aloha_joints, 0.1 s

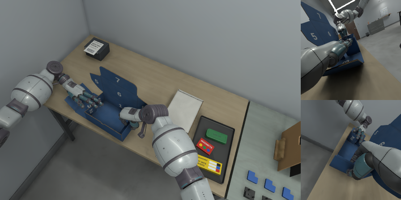R joints 67 33 -71 87 86 -55 -42, 666 1 56, 1 4 -100, 11 99 4, 10, tips 22 36 152, 24 76 153, 9 56 83. L joints 46 26 -11 51 90 -100 -91, 671 292 -6, -15 -44 -88, -6 90 -44, 35, tips 73 -128 92, 37 -178 118, 6 -189 126. Torso joints 543. Base. Camera 284 -232 987, 52 18 -84, 45 -89 8
[0.801, 0.450, -0.186, 0.889, 1.563, -1.738, -1.591, 0.29, 0.073, -0.128, 0.092, 0.037, -0.178, 0.118, 0.006, -0.189, 0.126, 1.162, 0.575, -1.244, 1.523, 1.499, -0.953, -0.740, 0.08, 0.022, 0.036, 0.152, 0.024, 0.076, 0.153, 0.009, 0.056, 0.083, 0.543, 0.000, 0.000, 0.000]

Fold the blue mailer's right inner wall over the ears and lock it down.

[0.808, 0.453, -0.199, 0.901, 1.543, -1.733, -1.585, 0.17, 0.072, -0.128, 0.092, 0.040, -0.172, 0.125, 0.005, -0.188, 0.128, 1.152, 0.572, -1.242, 1.504, 1.509, -0.944, -0.762, 0.00, 0.022, 0.047, 0.150, 0.025, 0.070, 0.152, 0.009, 0.054, 0.087, 0.541, 0.000, 0.000, 0.000]
